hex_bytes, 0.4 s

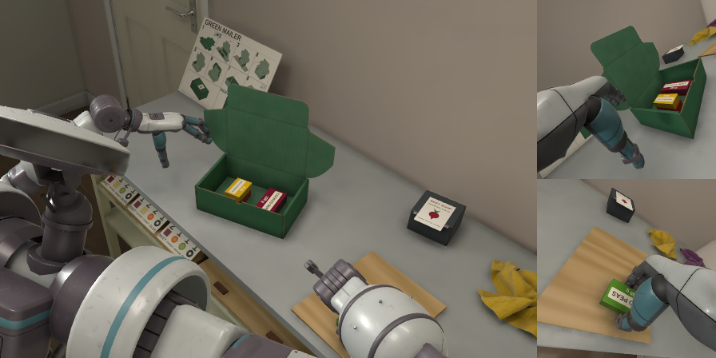R 230 1026 719, -7 100 -4, 87 8 49, 63, tips 21 16 153, 30 99 155, 6 99 155. L -223 920 1254, 38 91 15, -85 41 -35, 119, tips 21 14 152, 29 -128 154, 6 -130 154. Base. Camera 1059, 1 63 77, 100 -2 0

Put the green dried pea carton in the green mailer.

800800800800800800A9480182D8008007C68018007BA801800800800800800800000800800800800800800800800800800800800
